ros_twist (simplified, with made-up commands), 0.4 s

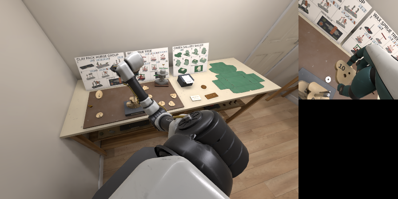R 498 -349 258, 0 -1 -100, 90 -44 0, 29, tips 16 17 124, 16 77 125, 6 45 63, -10 43 56, -22 42 51. Base. Head -45 50. Camera 46 -59 694, 45 -45 -77, -71 -71 0

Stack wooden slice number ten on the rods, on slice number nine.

twist: {linear: {x: -0.006, y: 0.002, z: 0.001}, angular: {x: 0.00, y: -0.01, z: 0.00}}
gripper: {position: 0.014}
thumb: {thumb_x: 0.000, thumb_y: 0.000, thumb_z: 0.000}
index: {index_x: 0.000, index_y: 0.000, index_z: 0.000}
middle: {middle_x: 0.000, middle_y: 0.000, middle_z: 0.000}
ring: {ring_x: 0.000, ring_y: 0.000, ring_z: 0.000}
little: {little_x: 0.000, little_y: 0.000, little_z: 0.000}
cmd_vel: {linear: {x: 0.000, y: 0.000}, angular: {z: 0.000}}
head: {pan: 0.00, tilt: 0.00}
